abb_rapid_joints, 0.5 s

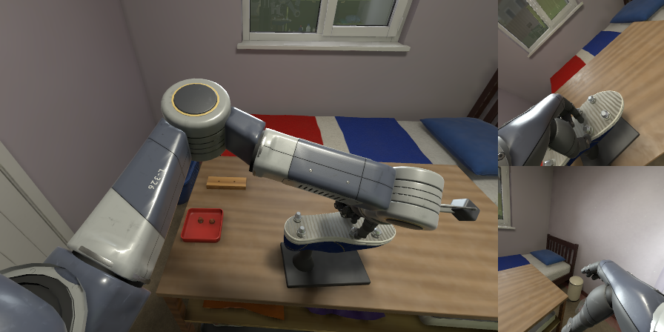R joints 96 53 -11 121 66 -103 29, 302 -502 373, 61 8 -79, 60 -70 39, 96, tips 15 -12 123, 21 106 124, 4 106 125, -13 107 122, -28 104 102. L joints -3 106 -102 84 71 -86 102, 495 -73 206, 0 0 -100, -97 -23 0, 13, tips 15 -27 124, 15 -66 125, 6 -44 74, -10 -41 66, -22 -40 59. Torso joints 545. Base. Head 22 39. Camera 112 29 637, 72 29 -63, 37 -93 0
T_ROB_R: MoveAbsJ [95.8,53.0,-10.7,121.4,66.2,-102.8,28.7], vmax, fine, tool0;
T_ROB_R: g_MoveTo 96.0;
T_ROB_R: Set_thumb [14.9,-12.0,123.1];
T_ROB_R: Set_index [21.1,105.6,124.2];
T_ROB_R: Set_middle [3.9,106.3,125.3];
T_ROB_R: Set_ring [-12.5,106.7,121.6];
T_ROB_R: Set_little [-28.1,104.4,102.2];
T_ROB_L: MoveAbsJ [-3.4,106.0,-102.2,83.9,70.7,-86.4,101.8], vmax, fine, tool0;
T_ROB_L: g_MoveTo 13.1;
T_ROB_L: Set_thumb [15.1,-26.8,124.0];
T_ROB_L: Set_index [15.2,-66.1,124.9];
T_ROB_L: Set_middle [6.4,-43.6,74.0];
T_ROB_L: Set_ring [-9.9,-40.7,65.7];
T_ROB_L: Set_little [-21.7,-39.6,59.4];
Set_torso [544.7];
Set_base [0.0,0.0,0.0];
Set_head [21.7,39.1];

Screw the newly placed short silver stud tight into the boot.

T_ROB_L: MoveAbsJ [-3.7,104.8,-102.9,83.9,69.6,-85.9,102.6], vmax, fine, tool0;
T_ROB_L: g_MoveTo 12.4;
T_ROB_L: Set_thumb [15.2,-28.7,124.0];
T_ROB_L: Set_index [15.0,-64.8,124.9];
T_ROB_L: Set_middle [6.3,-43.5,74.1];
T_ROB_L: Set_ring [-10.0,-40.9,65.8];
T_ROB_L: Set_little [-21.2,-39.8,59.5];
